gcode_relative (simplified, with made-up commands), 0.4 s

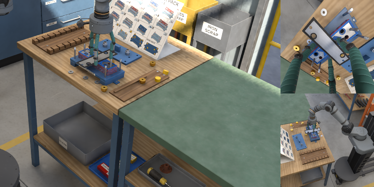R 496 -359 937, 0 0 -100, -1 100 0, 89. Base. Camera -554 -1477 1812, 64 52 -57, 68 -73 10

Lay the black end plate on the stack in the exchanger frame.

G91 G1 X0.0 Y-0.1 Z7.9 A0.0 B0.0 C0.0 S89.4
